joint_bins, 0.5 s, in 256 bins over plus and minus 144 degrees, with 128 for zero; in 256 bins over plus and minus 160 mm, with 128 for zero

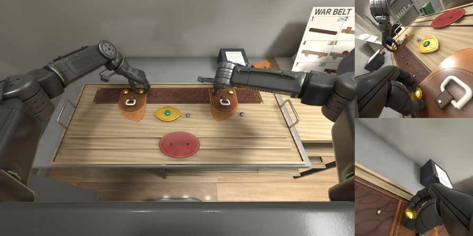R joints 78 38 -100 94 40 -69 90, 590 -171 31, 0 1 -100, 95 -32 -1, 20, tips 13 22 105, 21 55 106, 5 55 105, -8 35 47, -18 35 43. L joints 74 32 -88 55 120 -67 -81, 590 161 30, -1 -1 -100, 5 100 -1, 20, tips 13 -23 104, 20 -56 105, 5 -55 105, -9 -35 47, -18 -35 43. Torso joints 797. Base. Head 0 58. Camera 125 0 552, 53 0 -85, 0 -100 0

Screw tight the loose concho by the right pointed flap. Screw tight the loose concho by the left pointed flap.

128 128 128 128 128 127 129 15 127 128 127 127 127 127 128 127 127 128 129 127 128 128 128 128 128 128 128 128 128 127 16 128 128 128 128 128 128 128 128 128 128 128 128 128 128 128 128 128 128 128 128 128
